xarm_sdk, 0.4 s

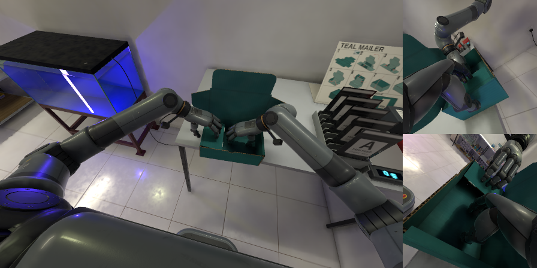R 538 -58 799, 5 1 -100, -2 100 1, 57, tips 16 14 124, 27 86 125, 6 88 124, -16 88 121. L 505 83 859, 4 -26 -97, -9 96 -26, 59, tips 17 -8 123, 27 -84 125, 6 -83 125, -16 -84 121. Base. Camera 119 18 1369, 60 14 -79, 23 -97 0
right.set_servo_cartesian([538.1, -58.3, 799.2, 179.7, 2.9, -179.1])
right.set_gripper_position(503)
right.move_thumb(16.3, 13.7, 123.6)
right.move_index(27.2, 86.3, 124.9)
right.move_middle(5.6, 87.7, 124.3)
right.move_ring(-16.3, 88.2, 121.3)
left.set_servo_cartesian([504.8, 83.0, 858.9, -165.1, 0.7, -174.4])
left.set_gripper_position(520)
left.move_thumb(16.5, -8.3, 123.2)
left.move_index(26.9, -83.8, 124.6)
left.move_middle(5.6, -83.1, 124.5)
left.move_ring(-15.9, -83.5, 121.1)
base.move(0.0, 0.0, 0.0)

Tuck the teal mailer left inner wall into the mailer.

right.set_servo_cartesian([537.5, -62.8, 784.0, 180.3, 2.5, -179.1])
right.set_gripper_position(561)
right.move_thumb(16.4, 6.9, 123.9)
right.move_index(27.3, 86.4, 124.4)
right.move_middle(5.6, 87.1, 124.3)
right.move_ring(-16.8, 88.4, 121.3)
left.set_servo_cartesian([511.8, 83.5, 839.4, -170.9, 3.6, -177.4])
left.set_gripper_position(452)
left.move_thumb(17.3, -15.0, 123.3)
left.move_index(26.8, -77.7, 124.6)
left.move_middle(5.6, -83.1, 124.4)
left.move_ring(-15.8, -78.2, 121.1)
